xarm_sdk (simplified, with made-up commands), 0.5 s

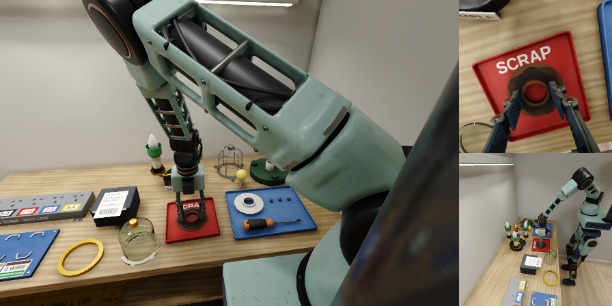R 446 230 29, 0 0 -100, 1 -100 0, 51. Base. Camera -87 187 580, 85 -13 -51, -14 -99 2
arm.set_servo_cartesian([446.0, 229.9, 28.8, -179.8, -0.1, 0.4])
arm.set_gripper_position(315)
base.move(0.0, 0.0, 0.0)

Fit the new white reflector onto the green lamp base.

arm.set_servo_cartesian([445.9, 229.9, 28.8, -179.8, -0.1, 0.4])
arm.set_gripper_position(421)
